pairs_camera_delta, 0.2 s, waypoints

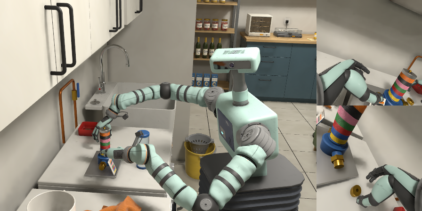R -275 164 1718, -2 94 35, -89 14 -44, 48, tips 13 9 105, 20 69 106, 6 70 106. L -195 187 1413, -30 6 95, 95 -9 30, 41, tips 13 -3 104, 12 -76 105, 5 -37 62. Base. Camera 832, 2 -93 -36

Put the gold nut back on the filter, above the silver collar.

R: position x=-1 y=+9 z=+2 rotation rx=+0.0 ry=+0.4 rz=+0.2 grip=-5 thumb thumb_x=+0 thumb_y=+5 thumb_z=-1 index index_x=+0 index_y=-2 index_z=-1 middle middle_x=+0 middle_y=-3 middle_z=-1 | L: position x=+0 y=+1 z=+0 rotation rx=+0.2 ry=-0.7 rz=-0.1 grip=-1 thumb thumb_x=+0 thumb_y=+1 thumb_z=+0 index index_x=+0 index_y=+0 index_z=+0 middle middle_x=+0 middle_y=+0 middle_z=-1 | base forward=+0 left=+0 turn_left=+0.0
